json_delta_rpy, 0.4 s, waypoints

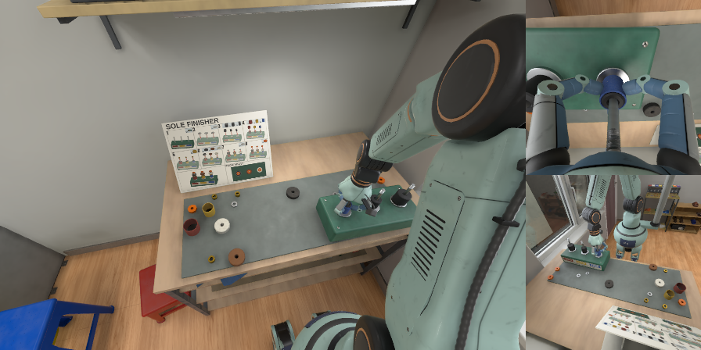R 354 -165 919, 0 0 -100, 53 85 0, 29, tips 0 -23 131, 20 11 130, -19 10 131. Base. Camera 46 194 1534, 63 -13 -76, -21 -98 0

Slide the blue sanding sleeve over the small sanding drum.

{"arm": {"position": {"x": -1.2, "y": 0.2, "z": -0.8}, "rotation": {"roll": 0.2, "pitch": 0.2, "yaw": 0.0}, "grip": 0.19, "thumb": {"thumb_x": 0.0, "thumb_y": -1.0, "thumb_z": -0.3}, "index": {"index_x": 1.0, "index_y": 0.0, "index_z": -0.4}, "middle": {"middle_x": -1.1, "middle_y": 0.1, "middle_z": -0.5}}}
